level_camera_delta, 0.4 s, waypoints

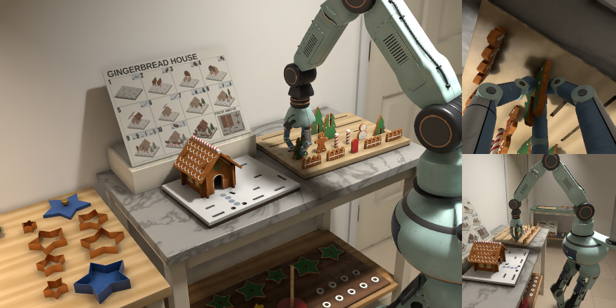R 184 715 1482, 0 100 0, -49 0 87, 3, tips 0 -13 146, 7 5 145, -6 5 146. Camera 1628, -2 44 90, 100 5 0

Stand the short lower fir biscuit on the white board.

R490460490500499500497t500512494i493492495m509490493
